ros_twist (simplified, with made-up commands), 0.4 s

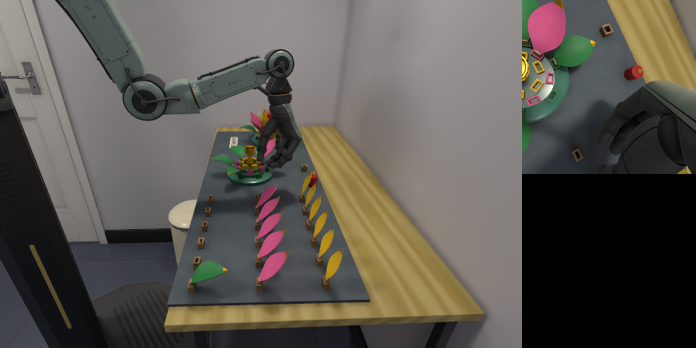R 462 -225 142, -59 3 -81, 78 -24 -58, 24, tips 19 35 149, 31 78 150, 8 77 150, -13 49 80. Base. Camera -52 -815 509, 56 68 -47, 77 -64 0

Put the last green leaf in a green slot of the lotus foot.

twist: {linear: {x: -0.199, y: -0.122, z: 0.009}, angular: {x: -0.04, y: -0.01, z: -0.16}}
gripper: {position: 0.024}
thumb: {thumb_x: 0.000, thumb_y: 0.000, thumb_z: 0.000}
index: {index_x: 0.000, index_y: 0.000, index_z: 0.000}
middle: {middle_x: 0.000, middle_y: 0.000, middle_z: 0.000}
ring: {ring_x: 0.000, ring_y: 0.000, ring_z: 0.000}
cmd_vel: {linear: {x: 0.000, y: 0.000}, angular: {z: 0.000}}
